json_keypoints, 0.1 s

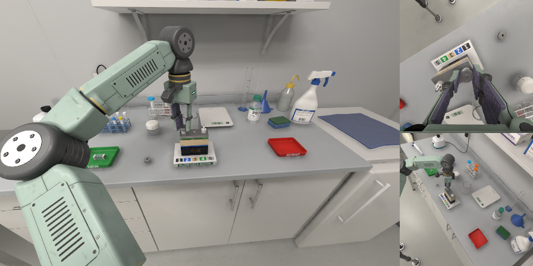R 667 -152 148, 0 0 -100, 72 69 0, 25. Base. Camera 237 -34 420, 76 -32 -57, -39 -92 0
{"arm": {"points": [667.0, -151.3, 268.4, 650.5, -167.1, 148.5, 683.3, -136.0, 148.4]}, "base": [0.0, 0.0, 0.000]}

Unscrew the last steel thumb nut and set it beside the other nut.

{"arm": {"points": [667.1, -151.2, 268.3, 657.7, -168.3, 148.4, 676.4, -134.7, 148.3]}, "base": [-0.1, 0.0, 0.000]}
